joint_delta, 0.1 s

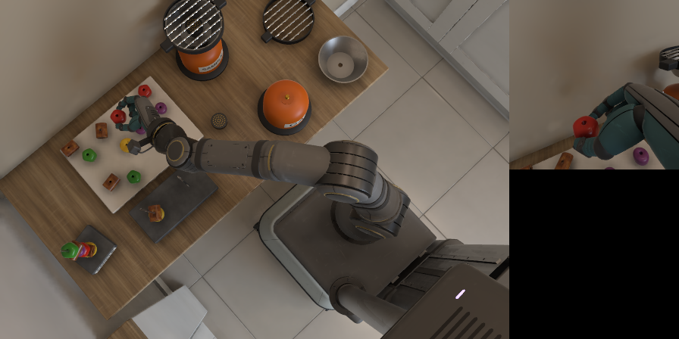R joints -25 21 11 102 83 -28 -5, 576 283 148, 54 62 -58, 76 -65 1, 16, tips 13 18 104, 13 56 105, 6 38 53. Torso joints 528. Base. Camera 182 243 1084, 12 -11 -99, -66 -75 0

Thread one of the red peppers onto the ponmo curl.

R481373534595588492431485t501511498i501490498m500500500 B500500500
